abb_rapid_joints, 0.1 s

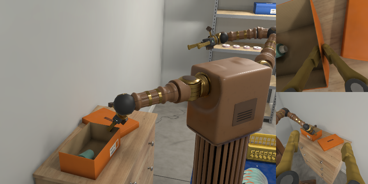R joints 147 56 41 118 23 -37 102, 415 -80 1439, 10 98 -19, 95 -15 -28, 100. L joints 91 92 60 126 32 66 97, 376 508 1050, 42 39 -82, 67 -74 0, 2. Torso joints 600. Camera -924 1060 1882, 80 -45 -40, -49 -87 1
T_ROB_R: MoveAbsJ [146.8,55.5,41.4,117.9,23.4,-36.6,102.2], vmax, fine, tool0;
T_ROB_R: g_MoveTo 100.0;
T_ROB_L: MoveAbsJ [91.2,91.7,59.7,126.1,32.2,65.9,97.1], vmax, fine, tool0;
T_ROB_L: g_MoveTo 2.0;
Set_torso [599.6];

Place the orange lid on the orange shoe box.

T_ROB_L: MoveAbsJ [90.7,88.3,58.9,129.7,30.9,70.2,102.7], vmax, fine, tool0;
T_ROB_L: g_MoveTo 0.2;
